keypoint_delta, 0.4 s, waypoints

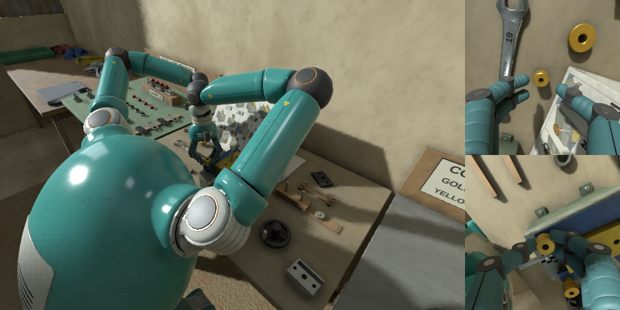R -80 494 620, 3 100 0, 92 -3 38, 15, tips 0 -15 145, 12 17 146, -12 17 146. L -120 555 873, 0 100 0, 48 0 87, 35, tips 0 27 145, 12 -25 146, -12 -25 147. Base. Camera 1453, 1 61 79, 100 -2 0

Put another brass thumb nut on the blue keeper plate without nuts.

R504500504510499518482501474t500514494i500488496m500486495 L500500500499499496503499504t500500500i500500500m500500499 B500500500
